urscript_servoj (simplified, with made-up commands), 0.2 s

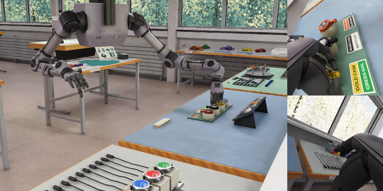R joints -42 22 135 -25 -22 55, 363 -300 190, 61 13 -78, 79 -16 59, 96, tips 15 -12 123, 26 105 124, 5 106 125, -16 106 122, -40 102 103. L joints 21 36 69 66 -74 -62, 518 475 34, 0 0 -100, -69 72 0, 7, tips 15 -30 108, 22 -59 110, 5 -44 65, -12 -42 59, -28 -40 53. Torso joints 547. Base. Camera 1823 -942 563, -80 55 -24, 57 82 1
right: servoj([-0.7325, 0.3835, 2.3558, -0.4289, -0.3842, 0.9528])
right: rq_move(0)
right: set_thumb([0.015, -0.012, 0.123])
right: set_index([0.026, 0.105, 0.124])
right: set_middle([0.005, 0.106, 0.125])
right: set_ring([-0.016, 0.106, 0.122])
right: set_little([-0.040, 0.102, 0.103])
left: servoj([0.3641, 0.6311, 1.1974, 1.1498, -1.2990, -1.0881])
left: rq_move(237)
left: set_thumb([0.015, -0.030, 0.108])
left: set_index([0.022, -0.059, 0.110])
left: set_middle([0.005, -0.044, 0.065])
left: set_ring([-0.012, -0.042, 0.059])
left: set_little([-0.028, -0.040, 0.053])
set_torso([0.547])
set_base([0.000, 0.000, 0.0000])

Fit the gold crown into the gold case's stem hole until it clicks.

left: rq_move(228)
left: set_thumb([0.015, -0.029, 0.108])
left: set_index([0.022, -0.063, 0.110])
left: set_middle([0.005, -0.044, 0.071])
left: set_ring([-0.012, -0.041, 0.064])
left: set_little([-0.028, -0.039, 0.057])
set_base([0.000, 0.000, -0.0002])
